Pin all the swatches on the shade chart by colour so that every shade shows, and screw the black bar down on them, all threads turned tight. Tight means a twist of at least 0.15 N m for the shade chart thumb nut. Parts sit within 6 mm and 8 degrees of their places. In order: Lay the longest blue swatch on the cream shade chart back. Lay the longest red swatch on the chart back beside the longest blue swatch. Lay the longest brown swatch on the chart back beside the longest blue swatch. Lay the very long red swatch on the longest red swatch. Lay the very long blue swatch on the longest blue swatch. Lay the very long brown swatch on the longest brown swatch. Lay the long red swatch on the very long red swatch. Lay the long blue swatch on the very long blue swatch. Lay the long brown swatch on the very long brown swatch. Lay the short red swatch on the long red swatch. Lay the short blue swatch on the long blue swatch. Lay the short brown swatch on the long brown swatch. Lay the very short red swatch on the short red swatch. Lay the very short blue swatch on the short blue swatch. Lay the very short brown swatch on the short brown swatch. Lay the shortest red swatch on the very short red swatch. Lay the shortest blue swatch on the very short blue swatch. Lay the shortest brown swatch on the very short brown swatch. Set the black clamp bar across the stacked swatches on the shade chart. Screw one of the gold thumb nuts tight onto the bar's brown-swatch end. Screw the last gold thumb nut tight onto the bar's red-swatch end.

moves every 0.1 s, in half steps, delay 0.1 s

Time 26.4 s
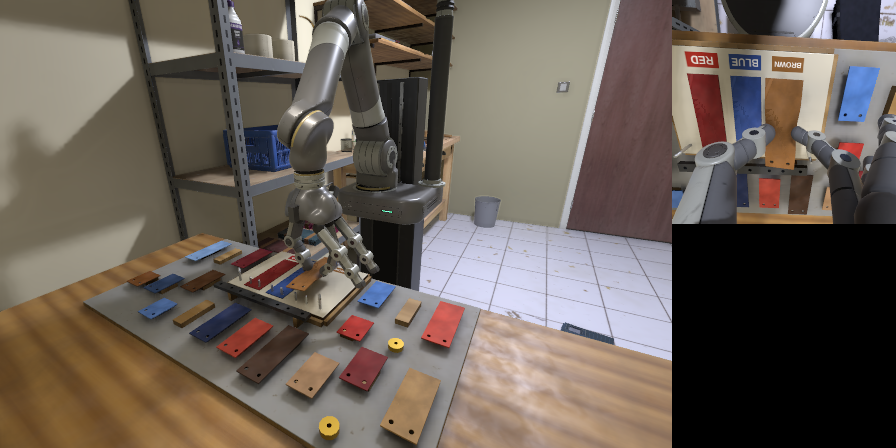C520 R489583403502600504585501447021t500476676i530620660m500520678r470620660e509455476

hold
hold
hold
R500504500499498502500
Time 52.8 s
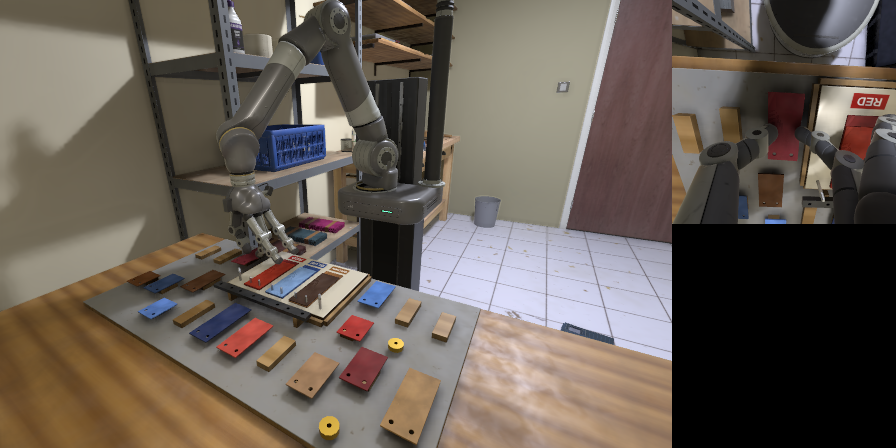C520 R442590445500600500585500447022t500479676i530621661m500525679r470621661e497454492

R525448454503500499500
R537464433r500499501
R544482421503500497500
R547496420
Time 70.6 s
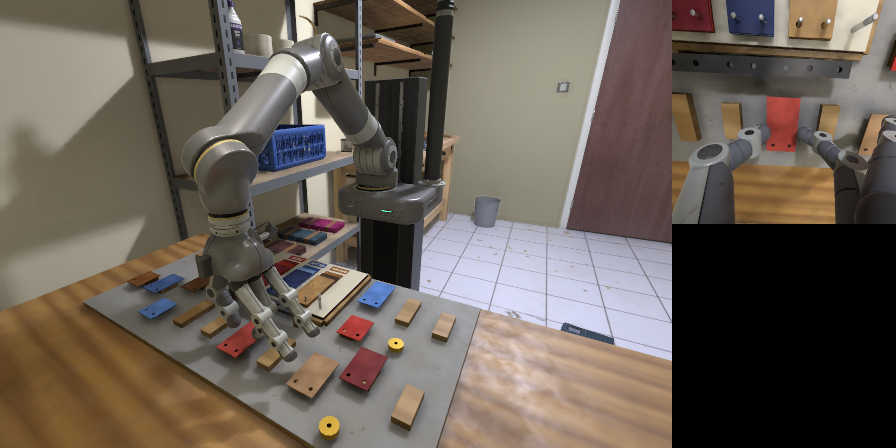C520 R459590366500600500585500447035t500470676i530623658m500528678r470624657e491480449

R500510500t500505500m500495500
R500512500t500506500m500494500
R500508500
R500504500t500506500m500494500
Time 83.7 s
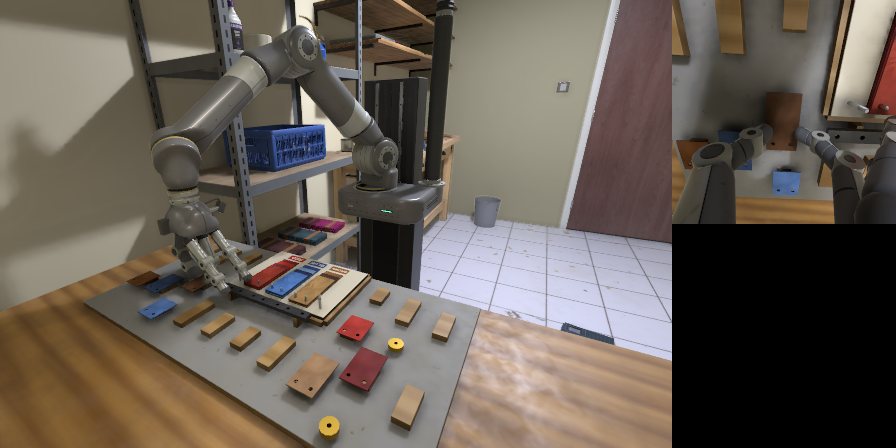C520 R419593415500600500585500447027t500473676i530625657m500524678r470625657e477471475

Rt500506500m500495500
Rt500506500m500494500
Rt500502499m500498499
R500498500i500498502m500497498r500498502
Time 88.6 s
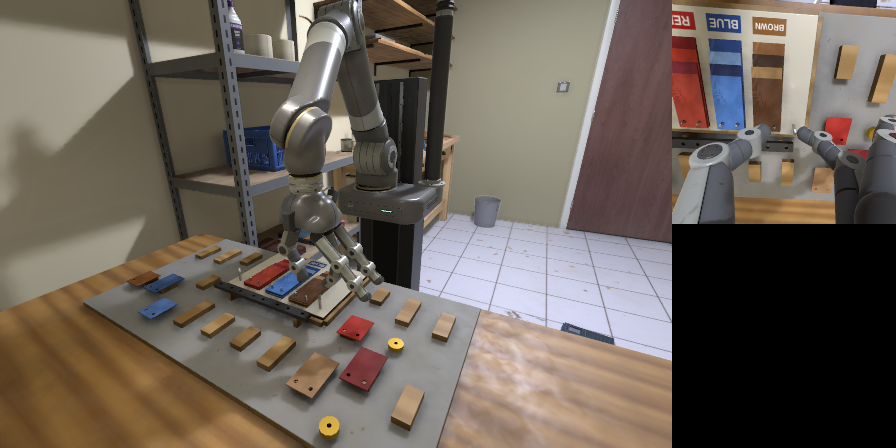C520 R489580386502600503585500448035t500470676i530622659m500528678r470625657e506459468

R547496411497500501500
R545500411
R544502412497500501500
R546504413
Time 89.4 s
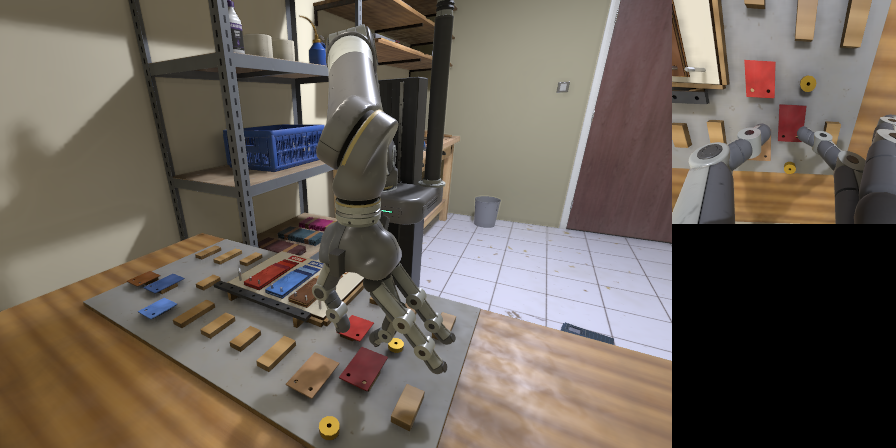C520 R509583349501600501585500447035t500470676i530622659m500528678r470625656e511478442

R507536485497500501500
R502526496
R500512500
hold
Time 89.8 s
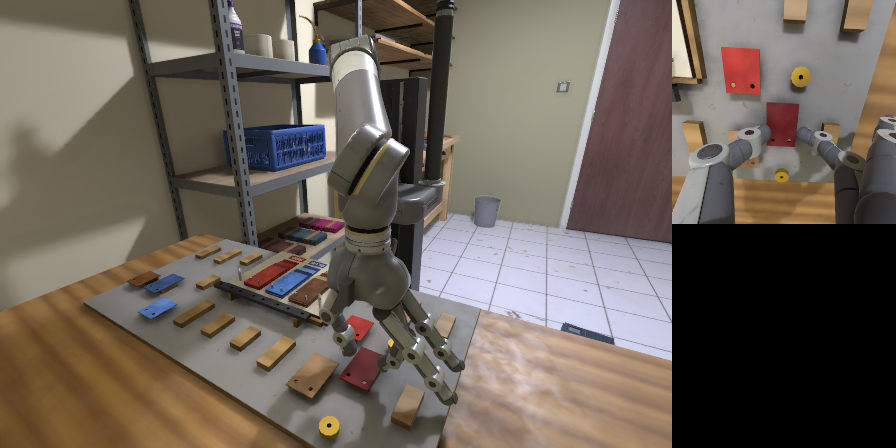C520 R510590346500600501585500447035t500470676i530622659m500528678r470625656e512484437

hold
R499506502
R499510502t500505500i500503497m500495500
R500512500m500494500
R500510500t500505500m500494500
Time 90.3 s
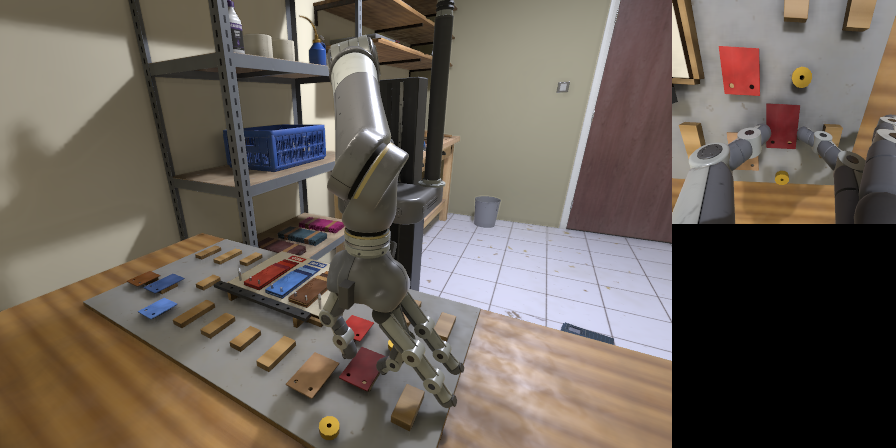C520 R510592346500600500585500447034t500471676i530622660m500527678r470625656e511484437

Rt500505500m500494500
Rt500505500m500494500
Rt500502500m500494500
Rt500500499m500493499
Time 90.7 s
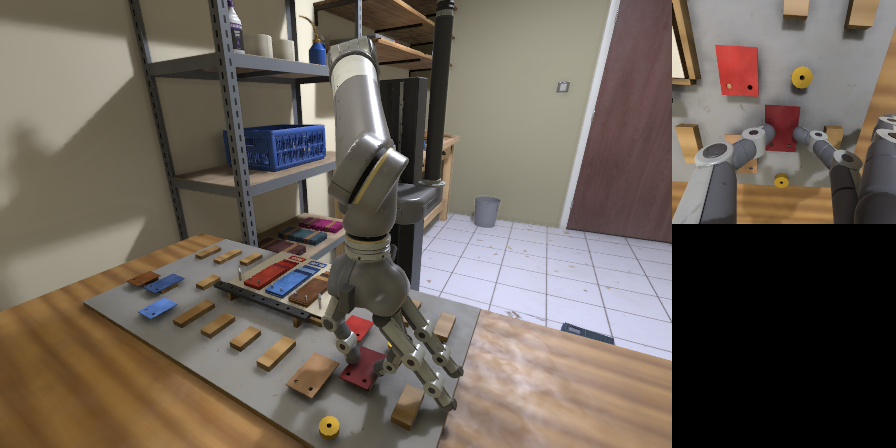C520 R510593346500600500585500447023t500476676i530621660m500522679r470625656e511484437

R500498500t500502499i500503497m500496498r500499501
R497492501i500502498r500497503
R497478501
R495462506i500502498m500498499r500497503
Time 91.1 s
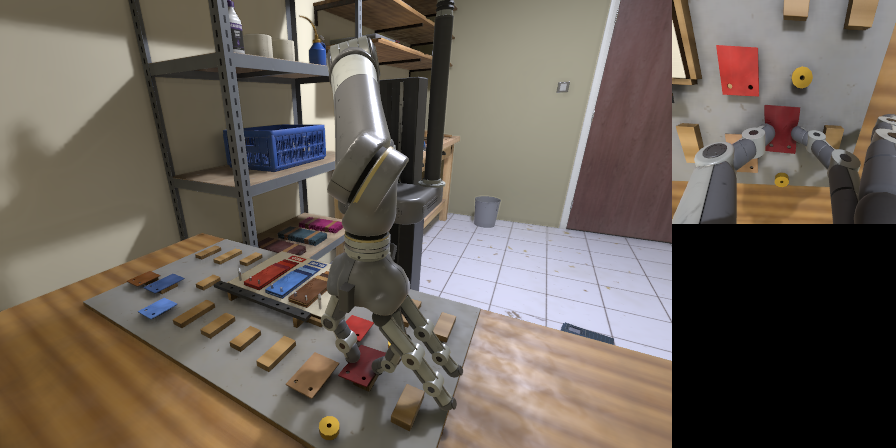C520 R510592346500600500585500447021t500476676i530620661m500520678r470624657e511484437

R479452528r500499501
R460452550
R444464569
R439482578503500499500
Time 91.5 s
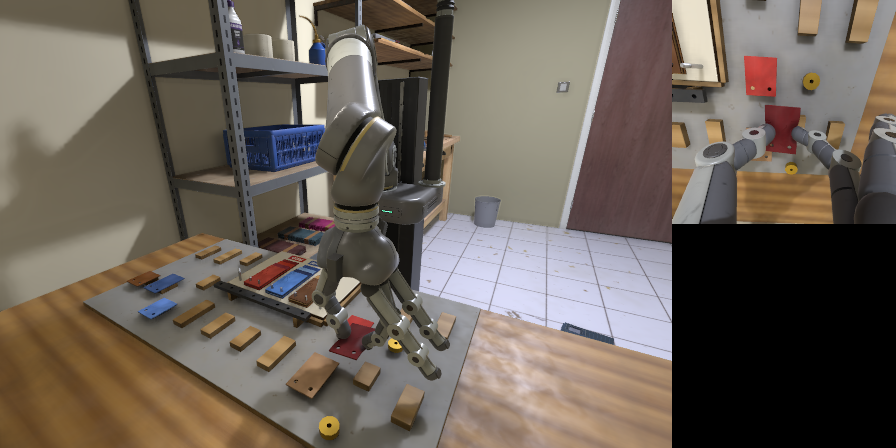C520 R505583352500600500585500447021t500476676i530619662m500521678r470622659e510477444

R435494580
R435500580
R434500582503500499500
R434500582
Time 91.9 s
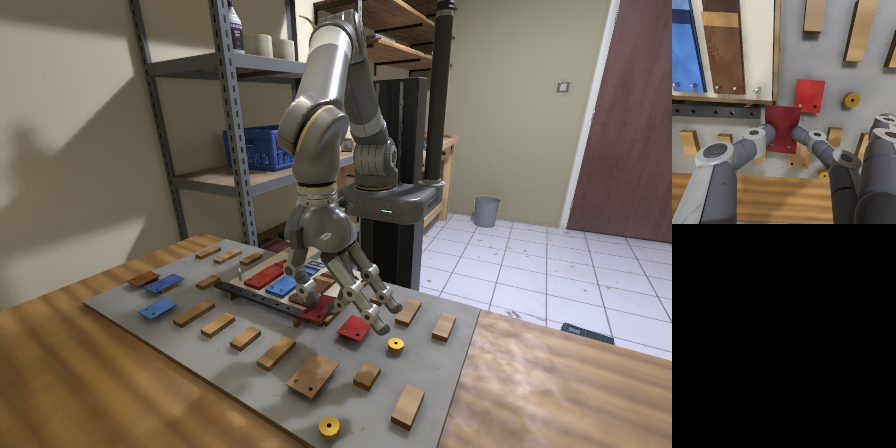C520 R491580369500600500585500448021t500476676i530618662m500521678r470622659e505467456

R432500581503500499500
R435500580
R435498580503502499500
R435498580
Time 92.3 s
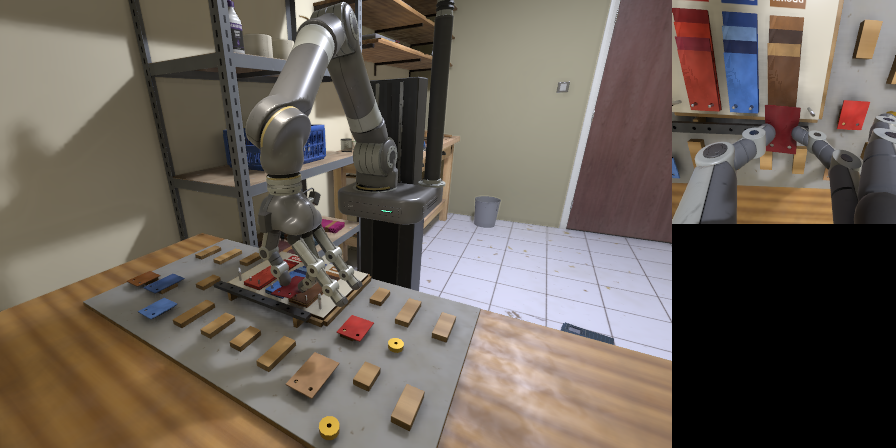C520 R477580387501600501585500448021t500476676i530618662m500521678r470622659e501461468

R436502579503500499500
R439504576
R449508565
R460512550502500501500
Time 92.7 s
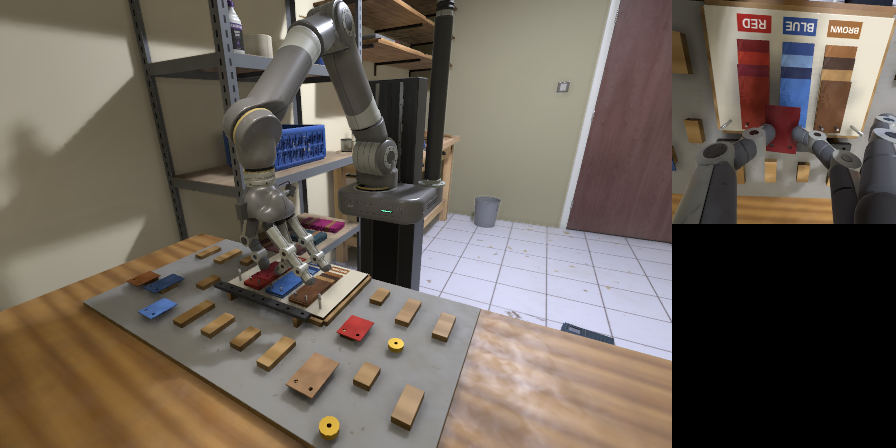C520 R463581405502600502585499447021t500476676i530618662m500521678r470622659e499458477

R475518530
R490518513
R497512503
hold
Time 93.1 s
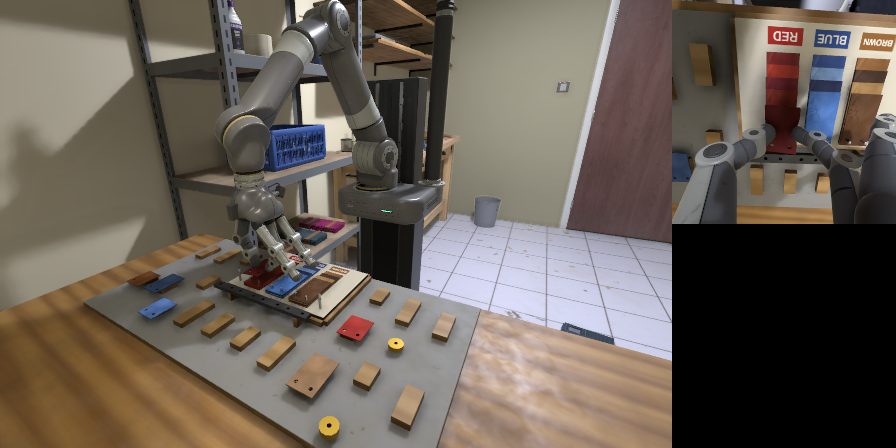C520 R457584412502600503585500447021t500476676i530618663m500521678r470622659e497457479

R500500500
hold
R502500501503500499500
R500506500505500498500
R498512499506498496500e493512481
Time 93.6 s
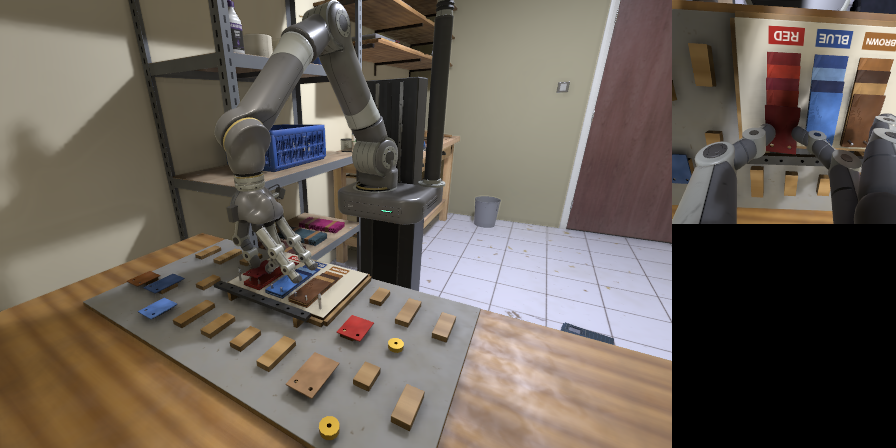C520 R457585412502600504585500447021t500476676i530618663m500521678r470622659e497458479

R498512499
R503510499
R502510501
R500512500
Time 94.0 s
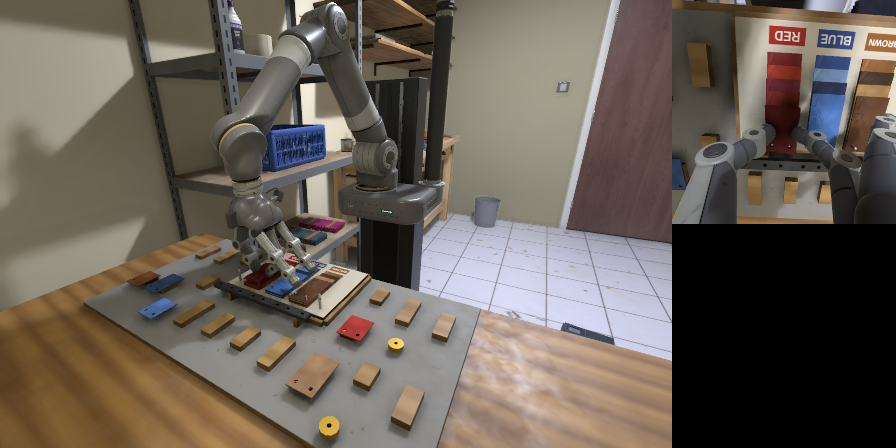C520 R457587412504600506585500448021t500476676i530618663m500521678r470622659e496460476

R498508499501500498500
hold
hold
hold
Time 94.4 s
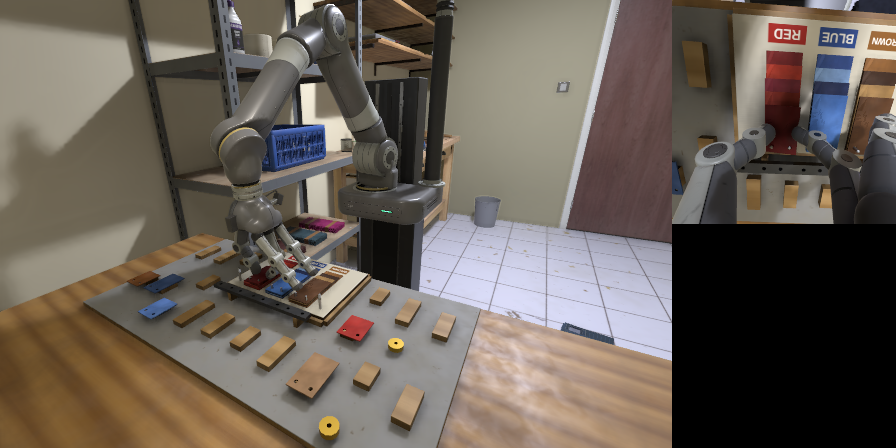C520 R457589412504600507585500448021t500476676i530618663m500521678r470622659e495460475

hold
Rt500501500
R500498500t500498500m500502500r500501499
R500496500t500495500m500506500r500502498
R500492500t500494500i500506494m500507500
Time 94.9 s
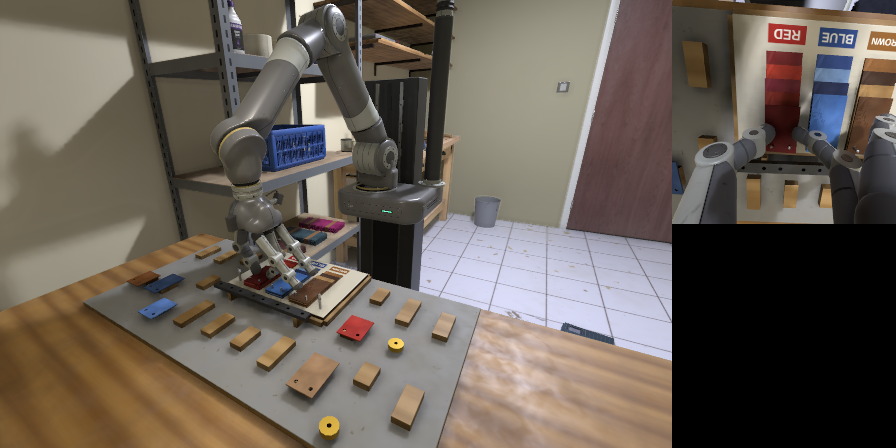C520 R457588412504600507585500448024t500475676i530618663m500522678r470622659e495460475

R497478501r500503497
R490464502r500504496
R460462502499500502500
R427468502i500503497
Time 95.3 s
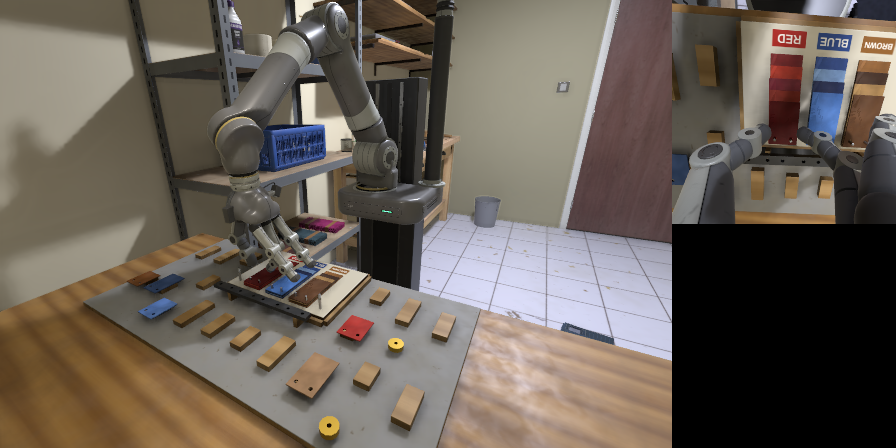C520 R455583412504600506586500448035t500470676i530619662m500528678r470622660e496459477

R405482505497500501500
R396492506497500503500i500506495
R396498506497502503500
R395500505497502503500
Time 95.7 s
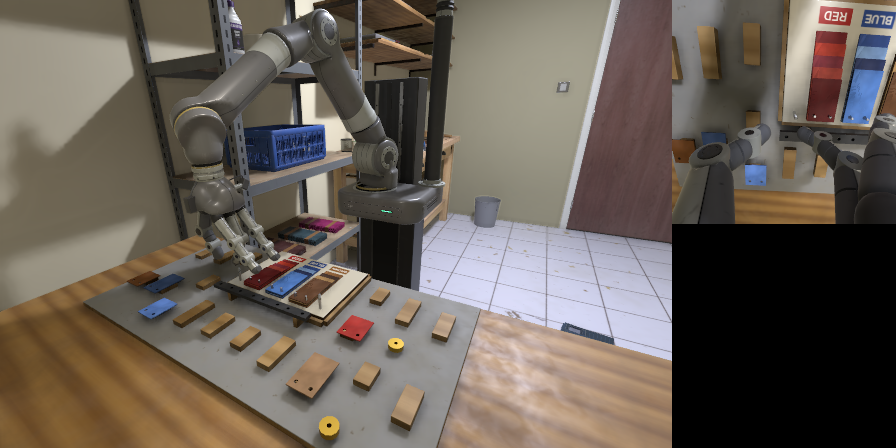C520 R434579413503600505585500448035t500470676i530620662m500528678r470622660e489462477

R395502505497500503500
R396502506496500505500
R401512506496500505500
R407520506497500503500
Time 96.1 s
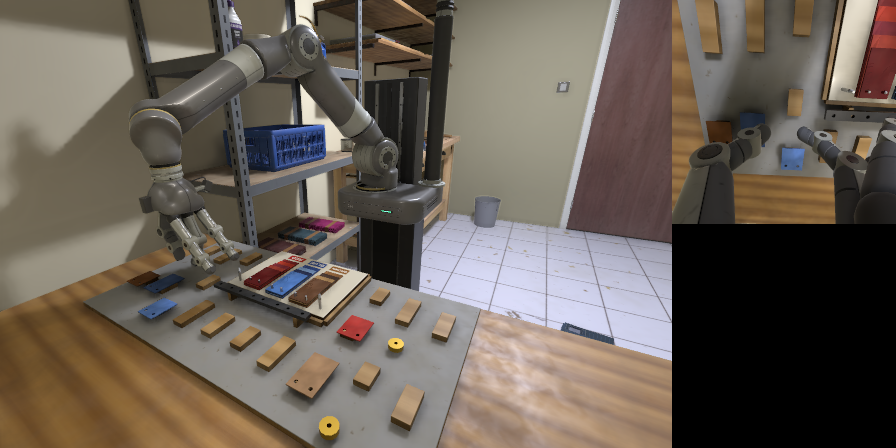C520 R411580414501600502585500448035t500470676i530624657m500528678r470622660e478470475

R430536504497500503500
R455544502
R483538499
R496528498
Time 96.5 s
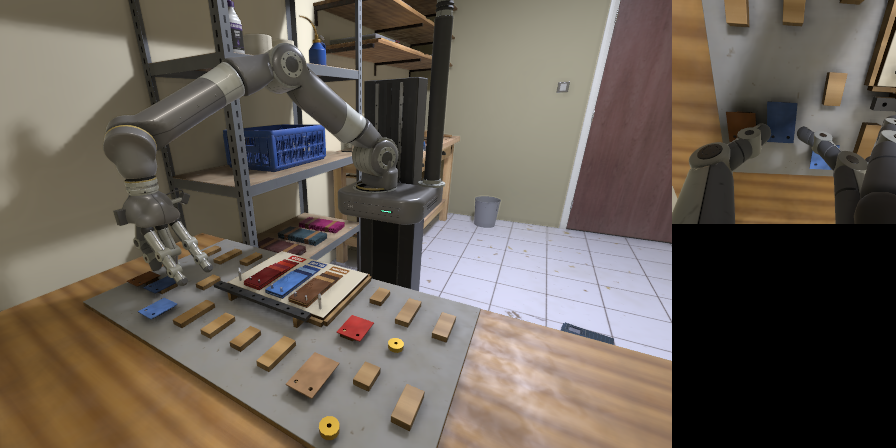C520 R397587415500600501585500448035t500470676i530624657m500528678r470622660e468480473

R500514500
hold
hold
hold
R503506499
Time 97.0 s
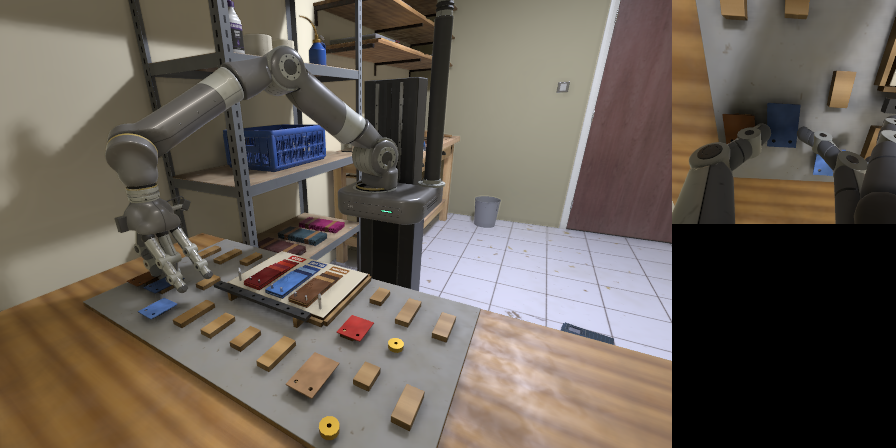C520 R397590415500600500585500448035t500470676i530624657m500528678r470622660e467482473

R501512498t500505500m500495500r500503497
R500512500t500506500m500494500
R500508500m500494500
R500504500t500506500m500494500
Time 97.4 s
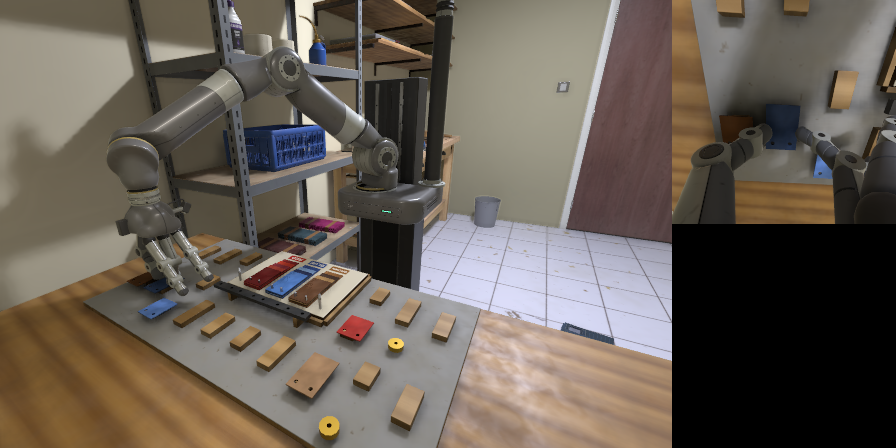C520 R397592415500600500585500448029t500473676i530624657m500525678r470621660e467482472

R500502500t500506500m500494500
Rt500501500m500494500
R499500502m500493499
R499498502m500492499
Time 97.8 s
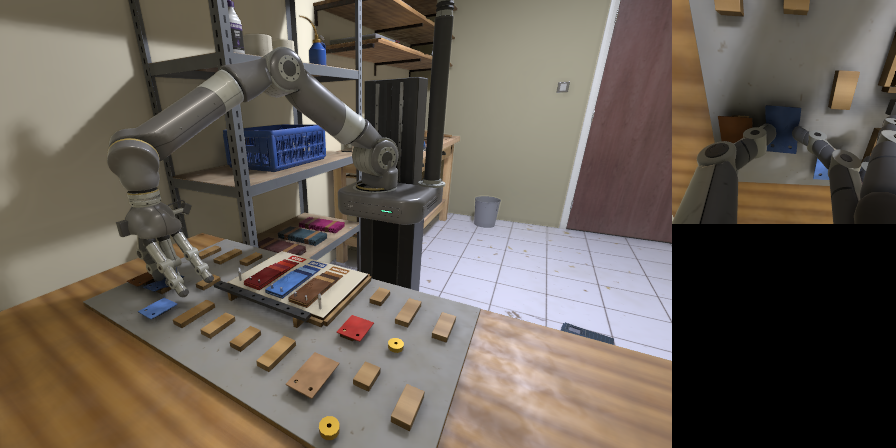C520 R397593415500600500585500448021t500477677i530624657m500521679r470621660e466482472

R499492502t500503499m500495498
R502476501i500499501r500503498
R510462498r500502498
R536454492i500498501
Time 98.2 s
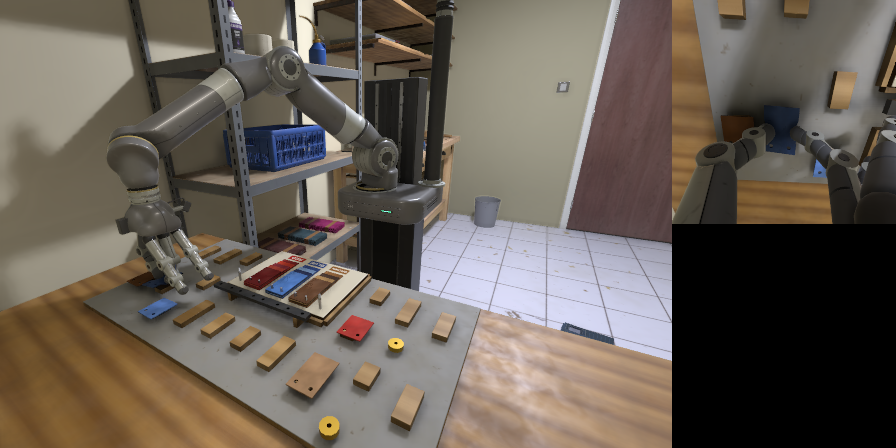C520 R397590415500600500585500448019t500476677i530624657m500518679r470621660e467481473

R567454488r500499501
R590466486
R599482485i500499501r500498502
R601496484r500499500
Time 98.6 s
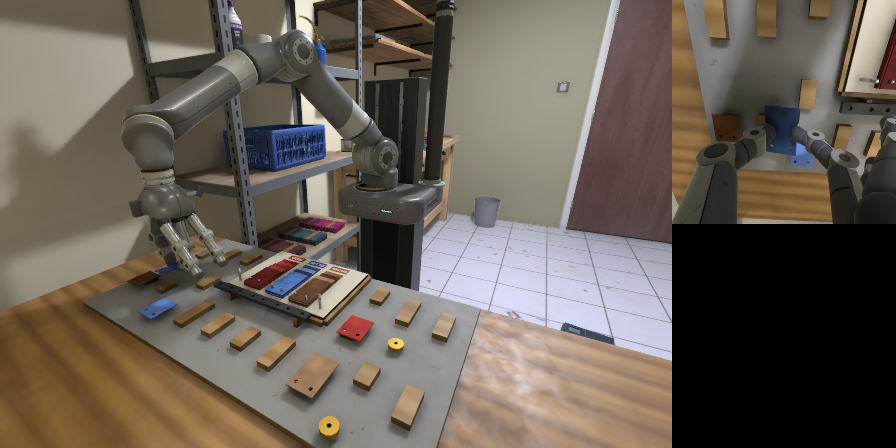C520 R411581413499600500585501448019t500476676i530622659m500519679r470622659e476472475

R604500483
R604500483
R603498485
R603498485
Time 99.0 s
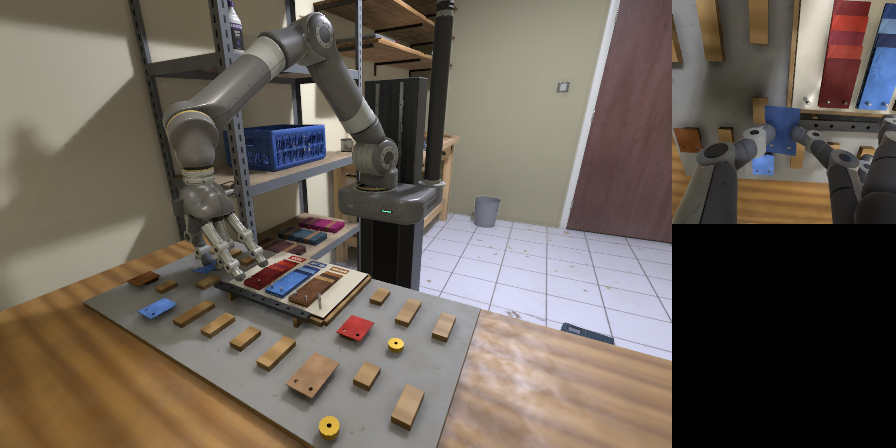C520 R433581409499600500585501448019t500476676i530621660m500519679r470617664e488463476

R604500483
R601502484
R596504486
R583508487
